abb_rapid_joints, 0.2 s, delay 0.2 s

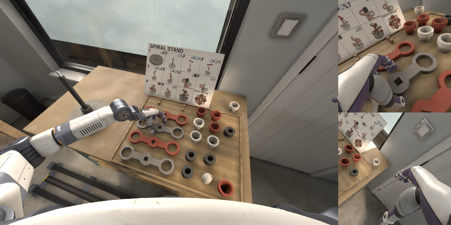R joints -48 68 96 130 95 -99 19, 303 -450 349, 0 0 -100, 100 0 0, 96, tips 15 -12 123, 21 106 124, 4 106 125, -13 107 122, -28 104 102. L joints 44 44 -66 107 66 -45 24, 477 53 27, -24 -35 -91, -81 59 -2, 70, tips 15 -4 125, 24 -89 126, 7 -89 125, -10 -40 66, -21 -39 59. Torso joints 689. Base. Head 0 52. Camera 124 0 594, 62 0 -79, 0 -100 0
T_ROB_R: MoveAbsJ [-48.0,67.9,95.9,130.5,95.4,-99.2,18.8], vmax, fine, tool0;
T_ROB_R: g_MoveTo 96.0;
T_ROB_R: Set_thumb [14.9,-12.0,123.1];
T_ROB_R: Set_index [21.1,105.6,124.2];
T_ROB_R: Set_middle [3.9,106.3,125.3];
T_ROB_R: Set_ring [-12.6,106.7,121.6];
T_ROB_R: Set_little [-28.1,104.4,102.2];
T_ROB_L: MoveAbsJ [44.4,44.1,-66.2,106.7,65.9,-45.4,24.5], vmax, fine, tool0;
T_ROB_L: g_MoveTo 70.2;
T_ROB_L: Set_thumb [14.8,-3.9,124.7];
T_ROB_L: Set_index [23.9,-89.5,125.7];
T_ROB_L: Set_middle [7.1,-88.7,125.0];
T_ROB_L: Set_ring [-9.6,-40.4,66.4];
T_ROB_L: Set_little [-21.0,-38.7,59.3];
Set_torso [689.2];
Set_base [0.0,0.0,0.0];
Set_head [0.0,52.0];

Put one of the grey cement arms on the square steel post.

T_ROB_R: MoveAbsJ [-48.0,68.1,95.9,130.4,95.4,-99.2,18.9], vmax, fine, tool0;
T_ROB_L: MoveAbsJ [44.6,43.7,-66.5,106.0,66.6,-46.3,24.2], vmax, fine, tool0;
T_ROB_L: g_MoveTo 59.7;
T_ROB_L: Set_thumb [14.9,-8.8,124.7];
T_ROB_L: Set_index [23.8,-82.6,125.7];
T_ROB_L: Set_middle [6.3,-80.5,125.5];
T_ROB_L: Set_little [-20.8,-38.6,59.3];
Set_base [0.1,0.1,0.0];
